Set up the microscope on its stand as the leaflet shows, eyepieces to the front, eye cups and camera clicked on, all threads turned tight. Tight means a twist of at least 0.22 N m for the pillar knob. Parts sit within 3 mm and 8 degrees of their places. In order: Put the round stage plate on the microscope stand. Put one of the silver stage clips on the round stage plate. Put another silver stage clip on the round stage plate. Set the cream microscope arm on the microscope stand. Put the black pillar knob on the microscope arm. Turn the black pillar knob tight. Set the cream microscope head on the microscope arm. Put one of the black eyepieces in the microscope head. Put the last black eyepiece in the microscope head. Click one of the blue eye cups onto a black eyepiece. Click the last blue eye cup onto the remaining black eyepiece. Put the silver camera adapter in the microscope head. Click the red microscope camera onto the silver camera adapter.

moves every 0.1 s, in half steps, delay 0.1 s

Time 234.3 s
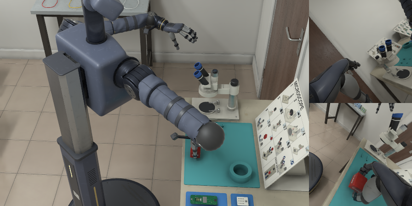C542 R535862575500600500513500599051t515514624i524580625m506580625r490540566l478539560e537757495 L530812709557576469437565543096t515512623i521394624m504394625r487393622l472396602e416790709

Rt500504500i500495500m500495500
Rt500504500i500495500m500495500
Rt500504500i500495500m500495500
Rt500508499i499496499m500497499l501500499
Rt502525494i498489497m500490496r500500497l501500498
Rt504540486i498482495m499483493l501500497
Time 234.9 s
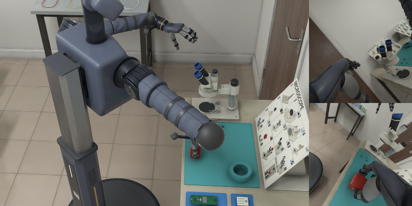C542 R535862575500600500513500599040t515518624i524573625m506573625r490540566l479539559e537757495 L530812709557576469437565543096t515512623i521394624m504394625r487393622l472396602e416790709

Rt504542484i498480494m499481493r500500497
Rt504542484i498478494m499479493r500500497l501500497
hold
Rr500500497l501501498
Rt504542483m500479492r500501497l500500498
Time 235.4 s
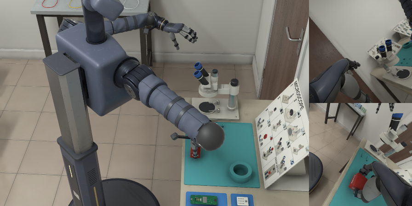C542 R535862575500600500513500599037t515520624i523573625m506573625r490540561l479539555e537757495 L530812709557576469437565543096t515512623i521394624m504394625r487393622l472396602e416790709

R500496500
R502476507i498478494r500501497l500500498
R506452518
R511434537
R518424555498498499500r500501499l500501499
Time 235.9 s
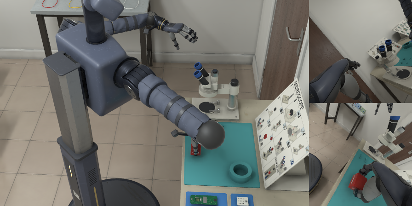C542 R535857577500600500513500599037t515520624i524573625m507573625r490541557l479539552e537754495 L530812709557576469437564543096t515512623i521394624m504394625r487393622l472396602e416790709

R521420567
R522422571499498502500
R523426574t505542483r499501499l500501499
R523428577
R525428578
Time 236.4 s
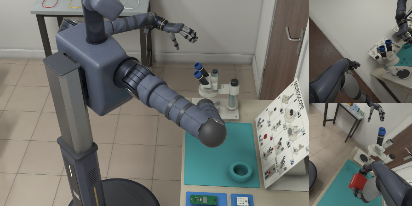C542 R541837594500600499512501599037t515520624i524573625m507573625r490542556l478541551e539756497 L530812709557576469437565543096t515512623i521394624m504394625r487393622l472396602e416790709

R526430580502498501500e531540548
R526432580e535538559
R525432581e536540567
R525432581e536536580
R527434582e535530584
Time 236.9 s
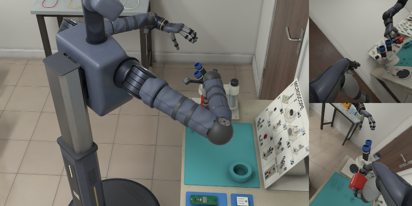C542 R548819615499600499510501599037t515520624i524573625m507573625r489543556l478541551e548767511 L530812709557576469437564543096t515512623i521394624m504394625r487393622l472396602e416790709

R527436582501498498500e533522590
R527438582e531510596
R525442584e528502596
R525448581
R523458574
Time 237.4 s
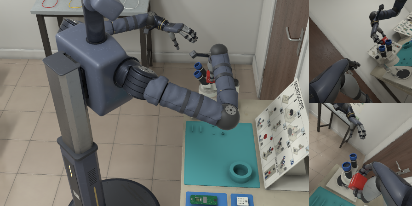C542 R556801639500600500509500600037t515520624i524573625m507573625r489543556l478541551e558771540 L530812709557576469437564543096t515512623i521394624m504394625r487393622l472396602e416790709

R521470563500500500500
R515496542
R507516523
R502518507
hold
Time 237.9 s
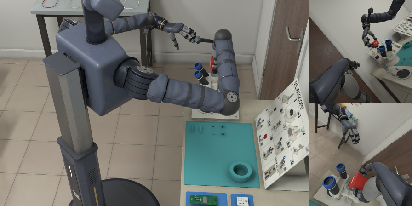C542 R560799651499600499509501600037t515520624i524573625m507573625r489543556l478541551e559772551 L530812709557576469437565543096t515512623i521394624m504394625r487393622l472396602e416790709

hold
hold
hold
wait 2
R500502500
R501506498503500500500
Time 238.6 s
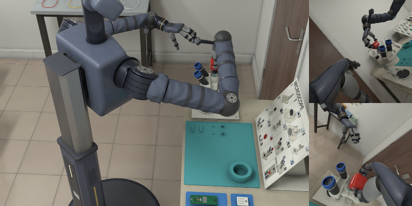C542 R561799651500600500509500600037t515520624i524573625m507573625r489543556l478541551e559772550 L530812709557576469437565543096t515512623i521394624m504394625r487393622l472396602e416790709

R501508498
R501506498t506542483m498479492r500501500
R500506500
R500506500
R500506500
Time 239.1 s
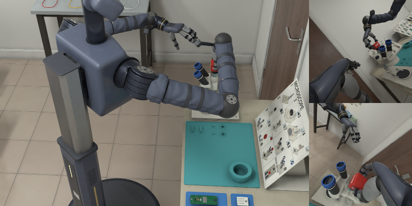C542 R561801651500600501509499600037t517520624i524573625m505572625r490543556l478541551e558773549 L530812709557576469437565543096t515512623i521394624m504394625r487393622l472396602e416790709

R498508499
R500508500
R499508502
R499508502
R500510500
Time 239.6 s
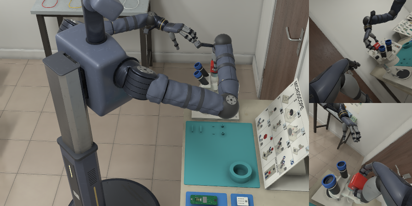C542 R561802651500600501510499600037t517520624i523573625m505572625r490543556l478541551e558774549 L530812709557576469437565543096t515512623i521394624m504394625r487393622l472396602e416790709

R500514500
R500516500t503542483
R500518500
R500522500
R500524500
R502526501
R502528501
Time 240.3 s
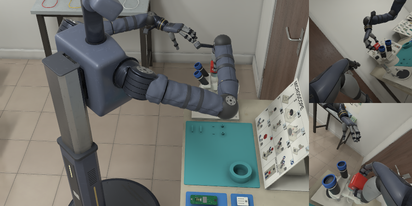C542 R561803651500600502510498600037t516520624i523573625m505572625r490543556l478541551e558774549 L529812709557576469437565543096t515512623i521394624m504394625r487393622l472396602e416790709

R500530500
R500534500
R502536501
R503502502499500502500
hold
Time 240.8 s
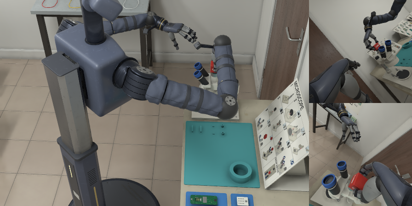C542 R561803651500600502510498600037t516520624i523573625m505572625r490543556l478541551e558774549 L529812709557576469437565543096t515512623i521394624m504394625r487393622l472396602e416790709

hold
R500504500
hold
hold
R502500501
hold
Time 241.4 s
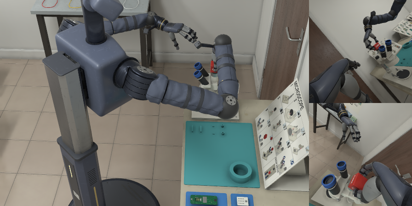C542 R561802651500600501510499600037t516520624i523572625m505572625r490543556l478541551e558774549 L530812709557576469437565543096t515512623i521394624m504394625r487393622l472396602e416790709

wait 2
R502502501t502533490i498483496m500485495
R500504500500500500500t500512498i500494499m500495499
Rt500499500i500501500m500501500
Rt500498500i500502500m500502500
Rt500497500i500503500m500503500
R498504499t500497500i500504500m500504500
Rt499491500i500509500m500509500r500498503l500500503
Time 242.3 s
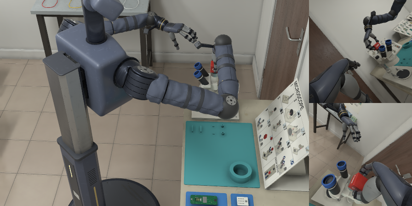C542 R561803651500600501510499600045t516516624i523576625m505576625r490543556l478541551e558774549 L530812709557576469437565543096t515512623i521394624m504394625r487393622l472396602e416790709

Rt499494500i500506500m500507500r500499503l500499503
Rt499497500m501504500r500498507l501498506
Rr500500504l501499504
Rr500500504l500500503
Rr500500502l500500502
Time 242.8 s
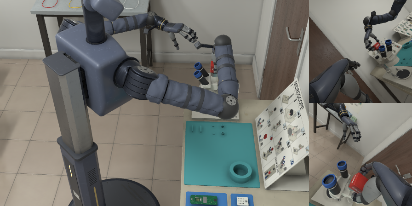C542 R561803651500600501510499600057t515510624i523582625m506582625r490542563l478540557e558774549 L530812709557576469437565543096t515512623i521394624m504394625r487393622l472396602e416790709

Rr500500502
hold
R500496500r500499501l501500501
R500476500
R498454499r500499501
R492442488l500500501
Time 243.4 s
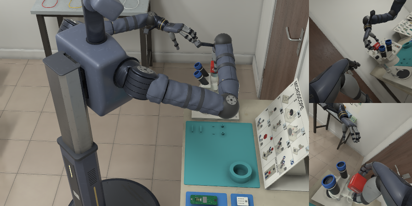C542 R561800651500600501510499600057t515510624i523582625m506582625r490541565l479539559e558774549 L530812709557576469437565543096t515512623i521394624m504394625r487393622l472396602e416790709

R483442474
R470450451
R456462430
R451474417
R449484416
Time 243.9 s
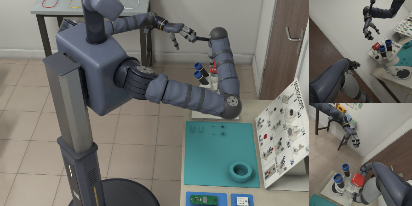C542 R553787639500600502510498600057t515510624i523582625m506582625r490540566l478539560e559768542 L530812709557576469437565543096t515512623i521394624m504394625r487393622l472396602e416790709

R453492424
R458496434
R465500447
R474500459
R485500478
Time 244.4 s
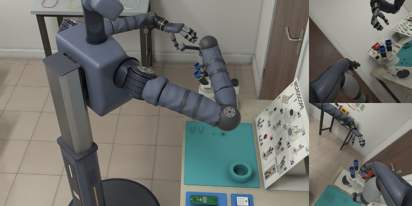C542 R542785621500600501510499600057t515510624i523582625m506582625r490540566l478539560e554763522 L530812709557576469437565543096t515512623i521394624m504394625r487393622l472396602e416790709

hold
hold
R502500501
hold
hold
hold
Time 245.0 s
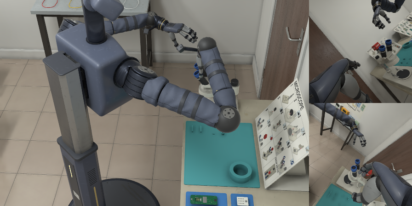C542 R541785620500600501510499600057t515510624i523582625m506582625r490540566l478539560e554763521 L530812709557576469437565543096t515512623i521394624m504394625r487393622l472396602e416790709

hold
hold
hold
hold
hold
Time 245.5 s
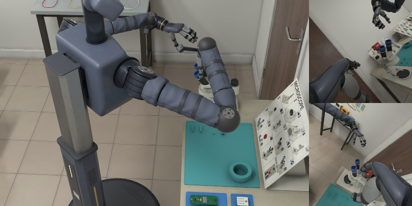C542 R541785620500600501510499600057t515510624i523582625m506582625r490540566l478539560e554763521 L530812709557576469437565543096t515512623i521394624m504394625r487393622l472396602e416790709

hold
hold
hold
hold
hold
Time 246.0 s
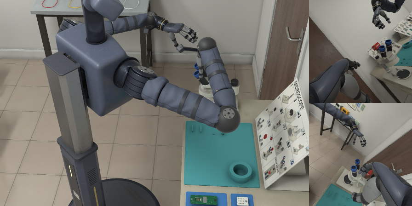C542 R541785620500600501510499600057t515510624i523582625m506582625r490540566l478539560e554763521 L530812709557576469437565543096t515512623i521394624m504394625r487393622l472396602e416790709

done
